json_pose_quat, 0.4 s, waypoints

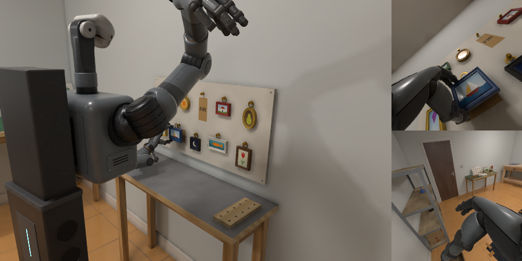R 89 -460 662, 45 -54 -71, -78 -63 -1, 96, tips 17 -10 123, 29 104 124, 6 104 124, -13 40 66. L 688 196 183, 98 -20 0, 0 -1 -100, 69, tips 17 -5 124, 28 -90 125, 6 -91 125, -14 -43 56. Base. Camera -431 -726 596, 80 54 -26, 56 -83 2
{"right": {"position": [0.089, -0.460, 0.662], "rotation": [0.162, 0.834, -0.399, 0.344], "gripper": 0.096, "thumb": [0.017, -0.010, 0.123], "index": [0.029, 0.104, 0.124], "middle": [0.006, 0.104, 0.124], "ring": [-0.013, 0.040, 0.066]}, "left": {"position": [0.688, 0.196, 0.183], "rotation": [0.444, -0.449, 0.546, -0.550], "gripper": 0.069, "thumb": [0.017, -0.005, 0.124], "index": [0.028, -0.090, 0.125], "middle": [0.006, -0.091, 0.125], "ring": [-0.014, -0.043, 0.056]}, "base": [0.000, 0.000, 0.000]}

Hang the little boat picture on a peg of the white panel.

{"right": {"position": [0.088, -0.460, 0.662], "thumb": [0.017, -0.011, 0.123], "middle": [0.006, 0.105, 0.124]}, "left": {"position": [0.707, 0.199, 0.179], "rotation": [0.444, -0.450, 0.546, -0.550], "gripper": 0.055, "thumb": [0.020, -0.031, 0.122], "index": [0.027, -0.077, 0.125], "middle": [0.006, -0.077, 0.123], "ring": [-0.013, -0.043, 0.056]}}
